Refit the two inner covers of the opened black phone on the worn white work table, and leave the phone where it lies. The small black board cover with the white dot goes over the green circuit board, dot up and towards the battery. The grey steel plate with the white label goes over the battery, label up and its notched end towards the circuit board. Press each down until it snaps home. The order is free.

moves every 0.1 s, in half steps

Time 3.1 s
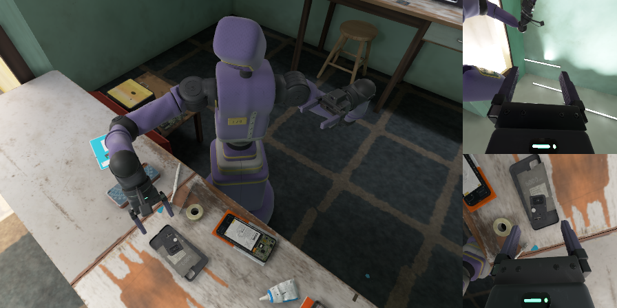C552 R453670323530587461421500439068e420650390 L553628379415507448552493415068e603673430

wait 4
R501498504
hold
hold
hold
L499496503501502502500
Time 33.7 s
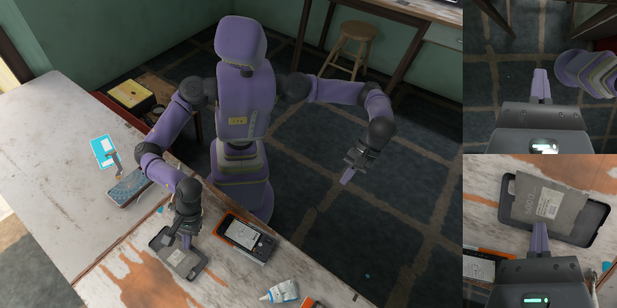C552 R470690314493589455402501518000e436662376 L582670355464587465429500570000e611645424

R499508498500440500500
R500510500501440502500
R501510502501440502500
R501510504503440501500
R501510504503438501500
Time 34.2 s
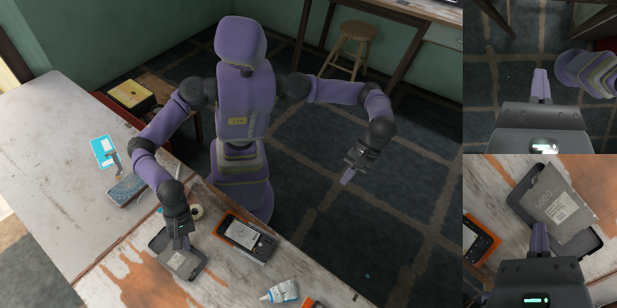C552 R470690313516589457405501469000e432661379 L582670355464586465429500570000e611645424

R502508506500438500500
R502508506500442500500
R502508506501450502500
R500508506501460502500
R500508506501478502500
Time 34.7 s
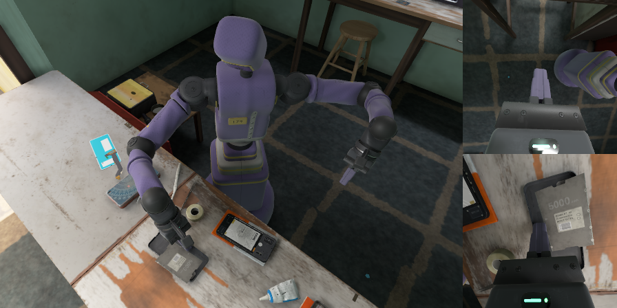C552 R471690314536589471435501424000e432660378 L582670355464587465429500570000e611645424

hold
hold
R499498503500500500500
hold
hold
hold
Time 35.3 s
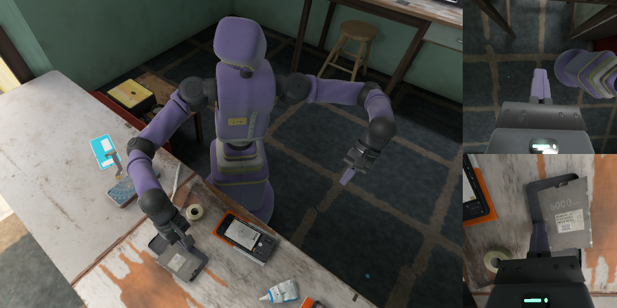C552 R471690314536589472437501422000e432660378 L581670354464587465429500570000e611645424

R499500503500500500525
hold
hold
hold
hold
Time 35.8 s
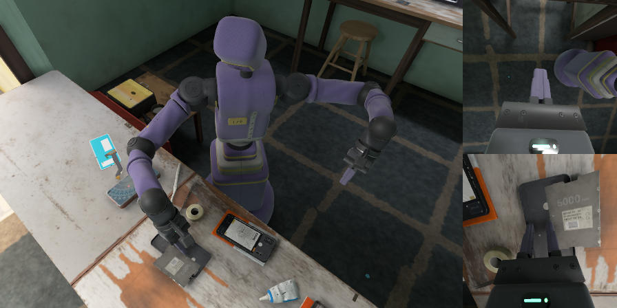C552 R471690314536589472437501422024e432660378 L581670355465587465429500570000e611644424

hold
hold
hold
R501500504
R502498506500498500500
R499492504
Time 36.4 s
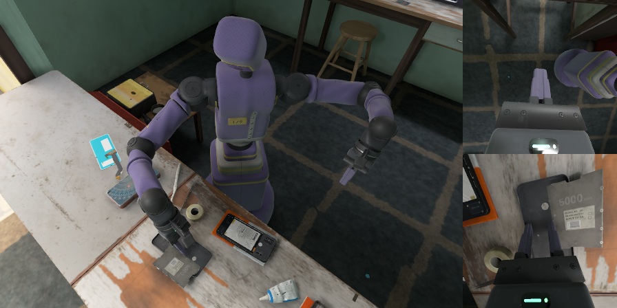C552 R471690314536589472437501422025e432660378 L581670355465587465429500570000e611645424

R499482503
R499472503
R501466504
R501468504
R499474503
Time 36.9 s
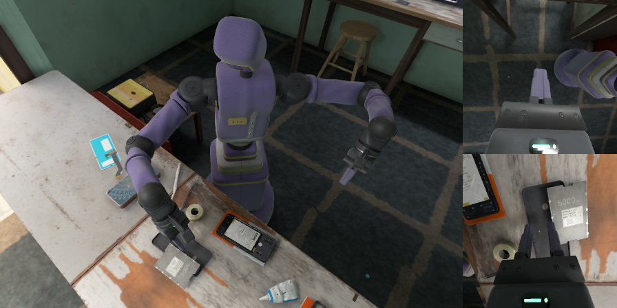C552 R471683314536589472438501422025e432657377 L581670355465587465429500570000e611644424

R499484503
hold
hold
hold
R498502501497502510490
